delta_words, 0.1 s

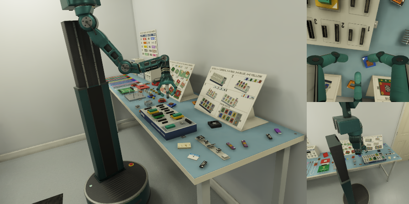R 51 408 1290, -1 100 0, 1 0 100, 53, tips 0 -35 140, 30 17 140, -31 18 140. Base. Camera 509, -4 32 95, 99 11 0

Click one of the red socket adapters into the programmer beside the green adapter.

R left 1 down 5 away 63 ccw 10 open 1t500500500i500500500m500500500 B500500500
